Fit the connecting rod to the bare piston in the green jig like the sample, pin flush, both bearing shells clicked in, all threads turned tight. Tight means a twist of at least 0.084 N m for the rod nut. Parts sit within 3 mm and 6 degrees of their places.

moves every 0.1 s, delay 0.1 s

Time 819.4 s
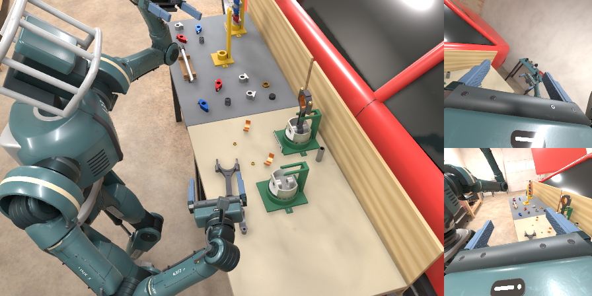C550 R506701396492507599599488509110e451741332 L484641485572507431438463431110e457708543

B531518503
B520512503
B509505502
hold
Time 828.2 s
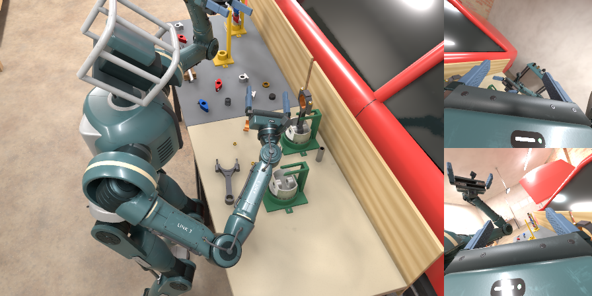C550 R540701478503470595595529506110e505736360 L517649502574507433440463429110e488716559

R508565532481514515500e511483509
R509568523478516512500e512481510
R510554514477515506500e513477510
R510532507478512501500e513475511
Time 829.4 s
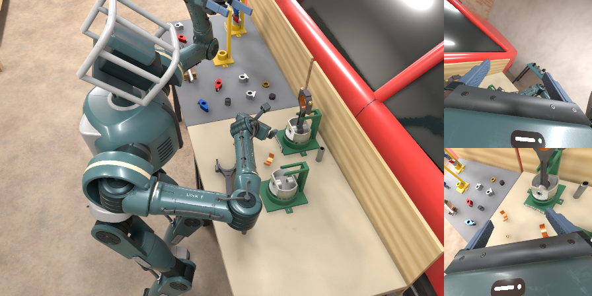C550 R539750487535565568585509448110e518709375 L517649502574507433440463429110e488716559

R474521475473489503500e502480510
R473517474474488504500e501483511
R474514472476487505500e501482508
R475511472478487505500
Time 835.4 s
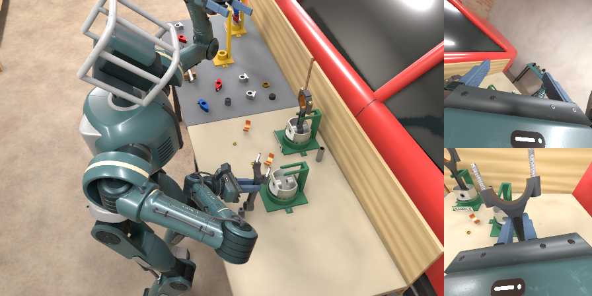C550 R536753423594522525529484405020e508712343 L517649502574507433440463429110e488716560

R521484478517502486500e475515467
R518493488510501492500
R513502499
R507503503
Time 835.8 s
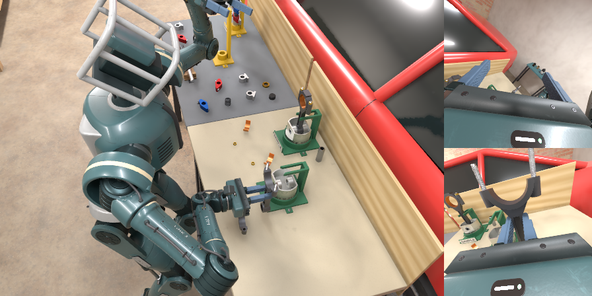C550 R544749415597501525525501403020e501716335 L517649502574507433440463429110e488716559

hold
R500499500
hold
R500499500500500499500
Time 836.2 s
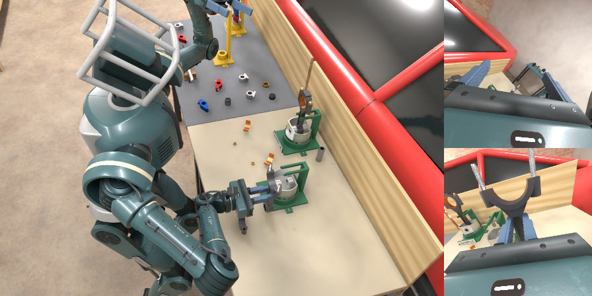C550 R546750416597501525525501403020e501716335 L517649502574507433440463429110e488716559

hold
hold
R500496511
R501493523
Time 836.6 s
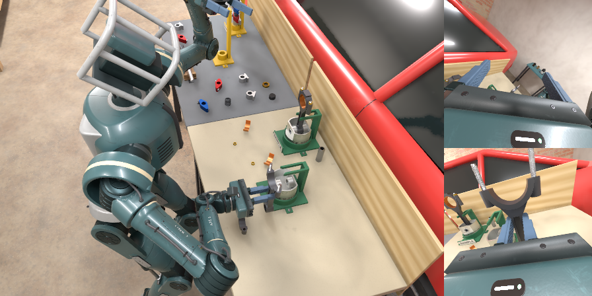C550 R546749418597501525525501403020e502717337 L517649502574507433440463429110e488716559

R503490537500499499500
R505488545499499498500e520506540
R507488543e518503540
R509490535e512501531
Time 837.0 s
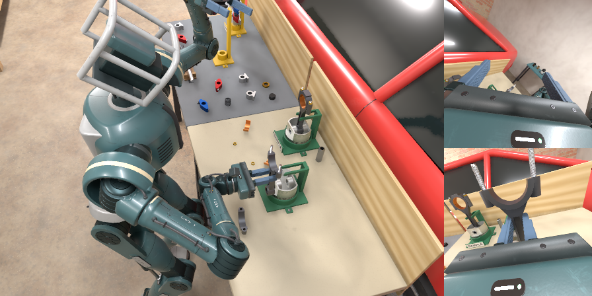C550 R548745435597500525525500403020e510719352 L517649502574507433440463429110e488716560

R509494522e507500519
R508496511
R511498506
R515498505
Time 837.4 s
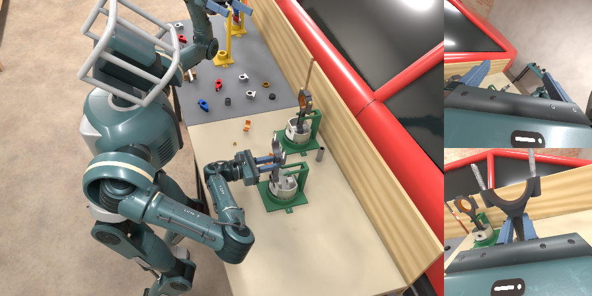C550 R553744442597500526526500403020e512719358 L517649502574507433440463429110e488716560

R517499504
R517499504
R513499503
R509499503
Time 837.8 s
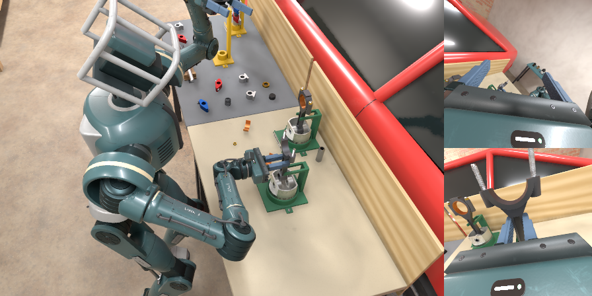C550 R560744444597500526526500403020e513718359 L517649502574507433440463429110e488716560

R504502502
R501506500
R500510500
R500511500
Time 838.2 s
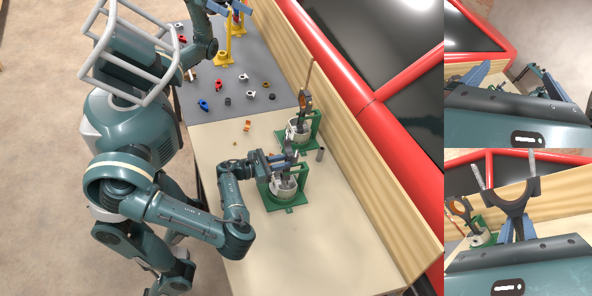C550 R561746444597500526526500403020e513719360 L517649502574507433440463429110e488716560

R499507500
hold
hold
R500507500
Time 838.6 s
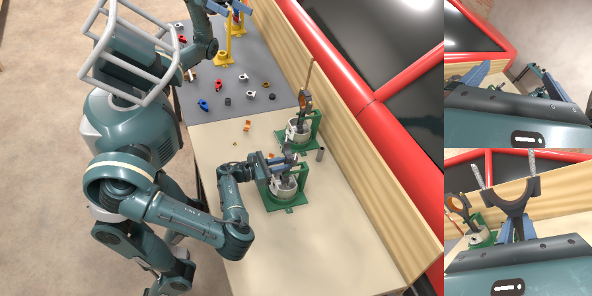C550 R561749444597500526526500403020e512721361 L517649502574507433440463429110e488716560

R500514500e499505504
R500514500
R500507500
R499503500
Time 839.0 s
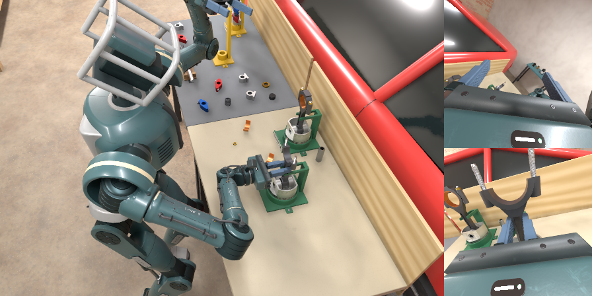C550 R561754444597500526526499403020e512723362 L517649502574507433440463429110e488716560

hold
R500499500
hold
R500499500500500500516
hold
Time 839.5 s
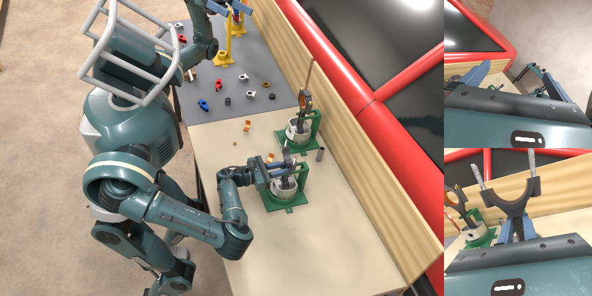C550 R561755444597500526526499403020e511724362 L517649502574507433440463429110e488716560

hold
hold
R498502499
R492501497
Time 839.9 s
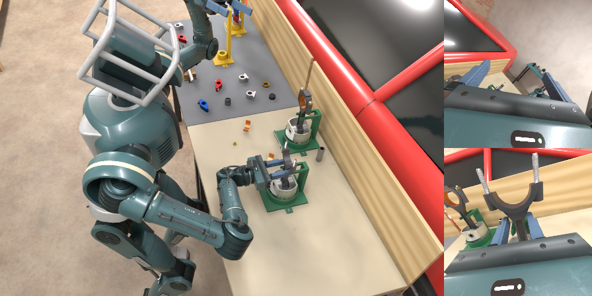C550 R561754444597500526526500403036e512723362 L517649502574507433440463429110e488716560

R483499495
R475498493
R471497492
R475497493
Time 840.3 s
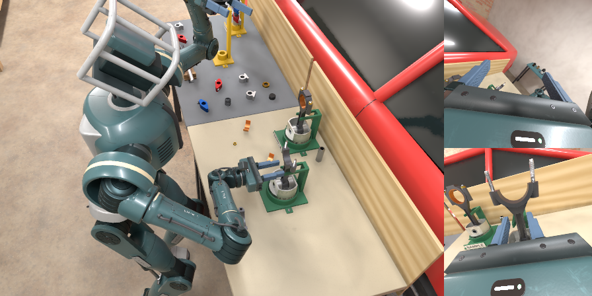C550 R553754442597500526526500403036e510724360 L517649502574507433440463429110e488716559

R483497495
R492499497
R498500499
hold
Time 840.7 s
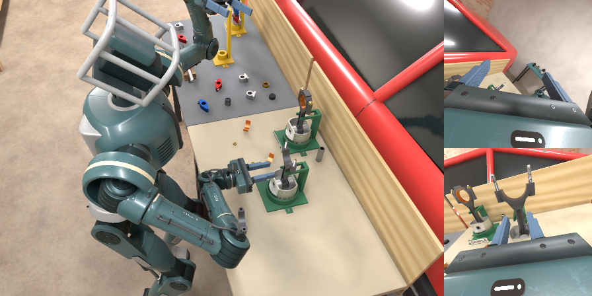C550 R546753440597500526526500403036e509726358 L517649502574507433440463429110e488716559

hold
R497490495e502491496 L508510497500500500460
R495480486 L518522493502500500460
R503473472 L529535490508498499460
R514469460 L535544487515496499460
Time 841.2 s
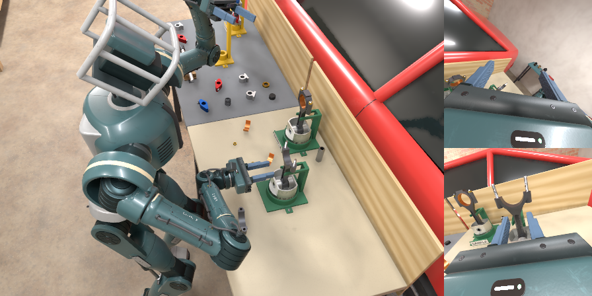C550 R545747436597500526526499403036e510722355 L522655500574509433440466428091e490721557

R522470455 L535546486523496499460
R526474454e479464453 L534545488529496498500
R529478454e475466458 L532544490532497498500
R531481455 L531543491534499500500
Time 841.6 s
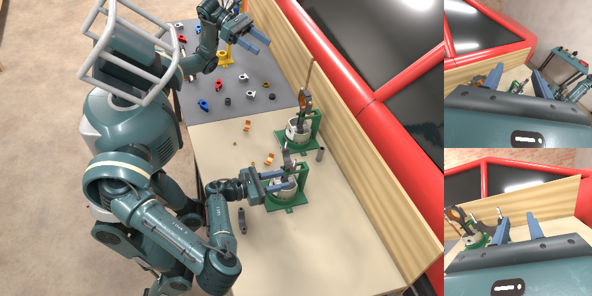C550 R557733413597500526526499403036e500704330 L540678494579532447443502418050e487728556

R528486461 L530542491534501502500e502479509
R523492468 L530543491533502502500e511482501
R517498478 L530543492532503503500e519486493
R510501486 L530542492532505505500e526490487
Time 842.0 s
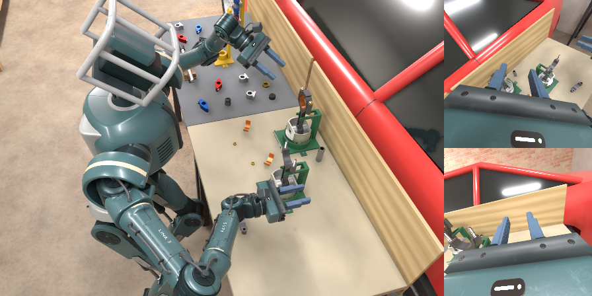C550 R567729399597500526526499403036e490698320 L553698489576556467440540431046e491721556

R505502494 L529542492532506507500e529494482
L528542492531507508500e529496478
L528542492530509510500e528497476
L528542492529510511500e528498472
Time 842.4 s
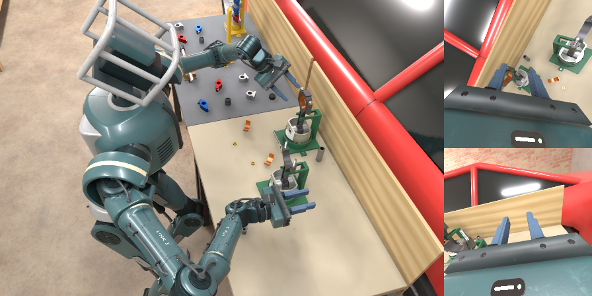C550 R568730397597500526526499403036e490698320 L564714486568572488430558458046e500719550

L527541492528511513500e526491475
L526541492527511514500e525484476
L526540493526512515500e524482474
L526541493525513517500e525486466
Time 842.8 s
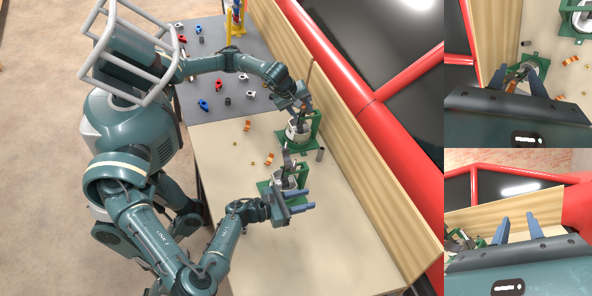C550 R568730397597500526526499403036e490698320 L577735482550585515414550501046e514714535

L526541493523513519500
L525542493521513520500
L523541493518512519500
L523539493514510517500
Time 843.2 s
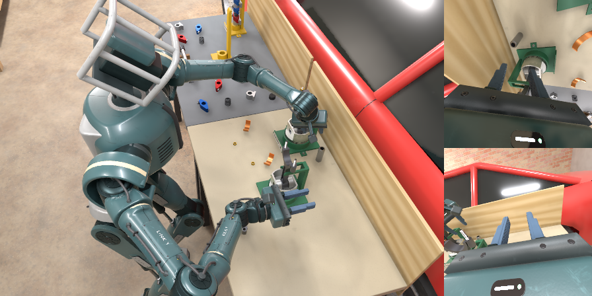C550 R568730397597500526526499403036e490698320 L587751479532588535407522528046e522712521

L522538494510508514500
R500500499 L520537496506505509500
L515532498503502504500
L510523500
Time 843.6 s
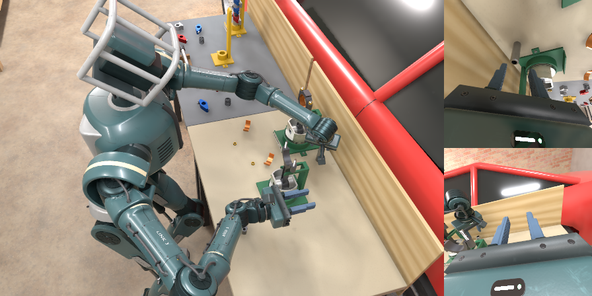C550 R568730397597500526526499403036e490698320 L596767477519587546408500539046e526713500

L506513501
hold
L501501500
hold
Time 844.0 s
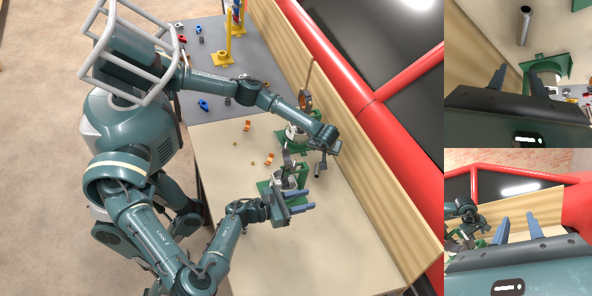C550 R568730397597500526526499403036e489698320 L598772477520586546408500540046e526715494

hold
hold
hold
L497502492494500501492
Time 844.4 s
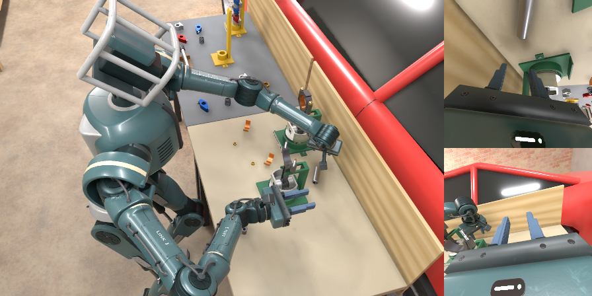C550 R568730397597500526526499403036e489698320 L598772477520587546408500539046e526715494

L494504483486500501500
L493507476478499502500
L492508472472498504500
L492507472472498504500
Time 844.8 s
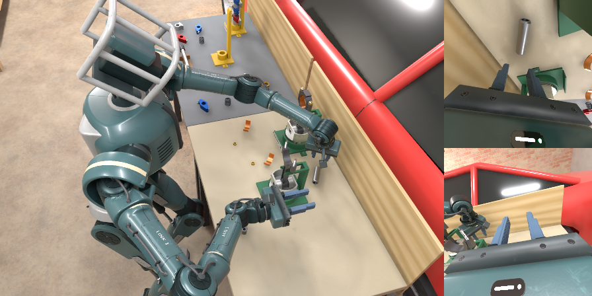C550 R568730397597500526526499403036e489698320 L595775467515597517407508537038e525718501

L493506475477499503500
L494508482487500502500
L496508488
L499505493
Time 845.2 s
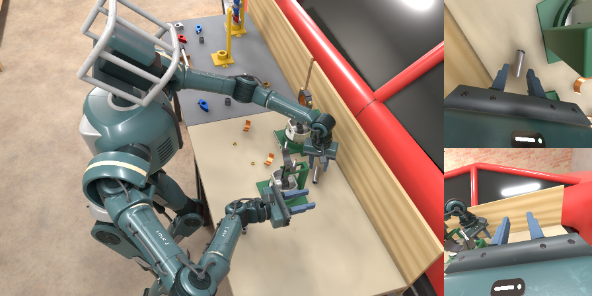C550 R568730397597500526526499403036e489698320 L592778459512599496407512534038e523722504

hold
hold
hold
hold
L499513499500497501500
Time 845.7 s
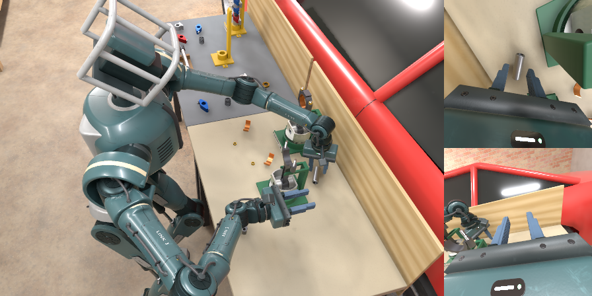C550 R568730397597500526526499403036e489698320 L592779458512599496407512534038e523722503

L499524498500494502500
L500527497501496502500
L501522498
L501517499
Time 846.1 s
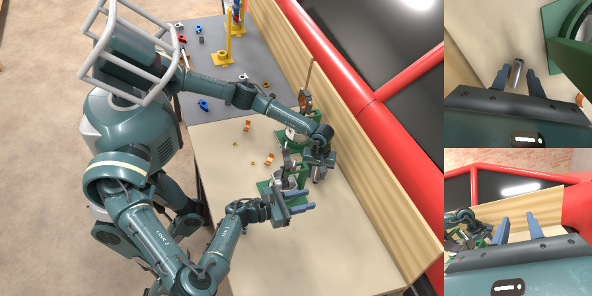C550 R568730397597500526526499403036e489698320 L592789457510600497405510529038e523725497

L501511500500500500462
L501505500
hold
L500500500
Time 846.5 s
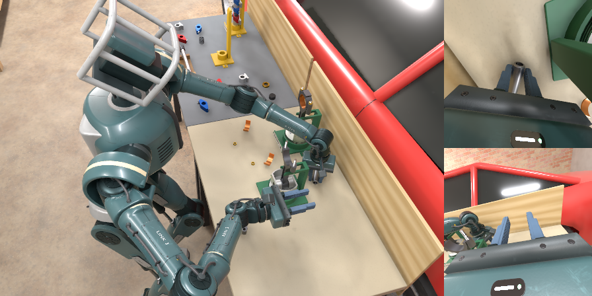C550 R568730397597500526526499403036e489698320 L593792457510600497405510529023e523725495

hold
hold
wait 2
L499490500
L498477501499500500500
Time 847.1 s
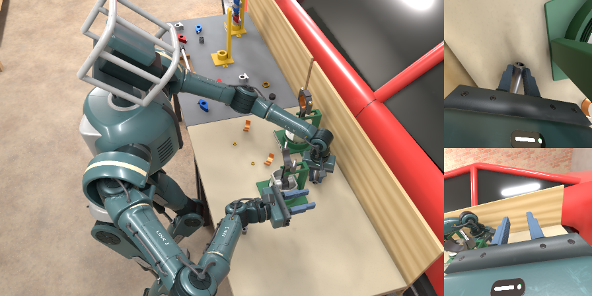C550 R568730397597500526526499403036e489698320 L593792457509600497405510529023e523725495

L493463504498500500500e501495524
L486454508498501501500e498494532
L479451510497502501500
L473453511496503501500
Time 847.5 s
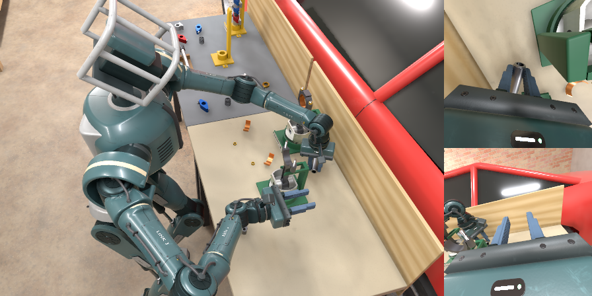C550 R568730397597500526526499403036e489698320 L586772460509599494405511530023e522722510

L467457513495505500500
L463461513495506499500
L459466510496507498500
L455471507497509496500
